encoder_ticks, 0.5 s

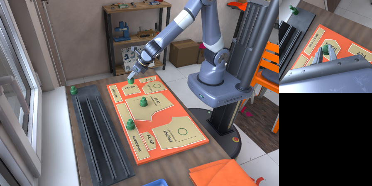R joints 0 30 98 -44 34 78, 552 -90 851, 40 -39 -83, -70 -71 0, 21. Torso joints 383. Base. Camera 846 807 1450, -29 -74 -61, -93 36 0
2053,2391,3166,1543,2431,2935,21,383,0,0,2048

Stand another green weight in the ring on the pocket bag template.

1976,2257,3449,1360,2428,3286,0,383,0,0,2048
